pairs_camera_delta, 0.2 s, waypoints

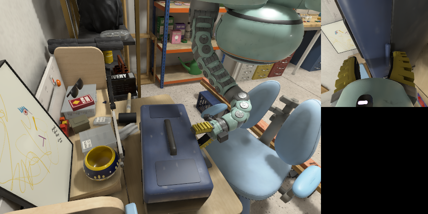R 133 120 639, -91 40 -13, 24 74 63, 67. Camera 649, 6 -78 -63

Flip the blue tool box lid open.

position x=-3 y=+0 z=-1 rotation rx=-0.1 ry=-0.2 rz=+0.3 grip=-33
